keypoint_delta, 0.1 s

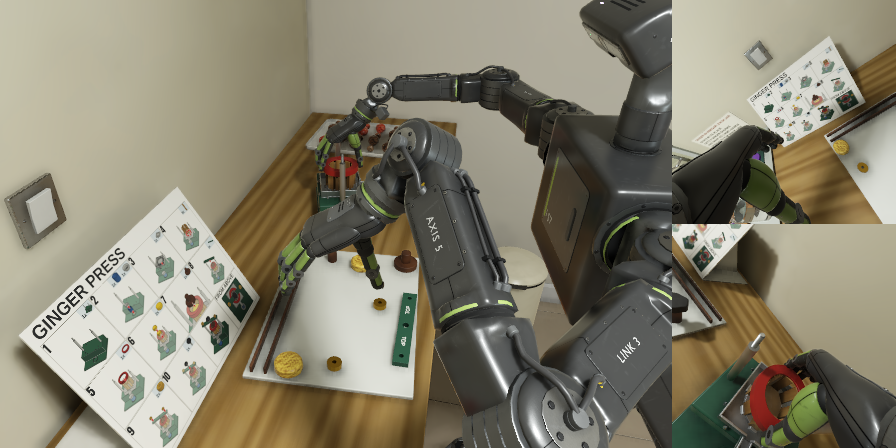R 8 602 1250, -1 100 -2, -98 -1 -18, 92, tips 15 -5 125, 21 103 125, 4 102 125, -12 98 122, -28 98 105. L -8 429 535, 0 100 0, 99 0 -10, 96, tips 15 12 123, 21 -106 124, 4 -106 125, -13 -107 122, -28 -104 102. Base. Camera 736, -1 54 84, 100 1 0

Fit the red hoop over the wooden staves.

R499499499485499497515500502t500513502i499494502m501493501r500500500l500501500 L500500500 B500500500
